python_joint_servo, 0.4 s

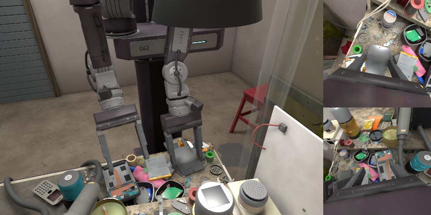R joints 16 60 125 -24 -46 -3, 493 -232 85, 64 12 -76, 18 -98 0, 85. L joints -39 70 88 -59 16 -77, 460 -57 20, 33 5 -94, 13 -99 0, 78. Torso joints 716. Camera 909 -226 504, -83 18 -53, 23 97 -4
right.servo_j([0.273, 1.048, 2.188, -0.411, -0.800, -0.054])
right.gripper.move(0.085)
left.servo_j([-0.682, 1.227, 1.532, -1.031, 0.284, -1.349])
left.gripper.move(0.078)
torso.move(0.716)

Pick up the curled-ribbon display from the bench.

right.servo_j([0.271, 1.061, 2.175, -0.407, -0.803, -0.057])
left.servo_j([-0.680, 1.223, 1.534, -1.028, 0.278, -1.352])
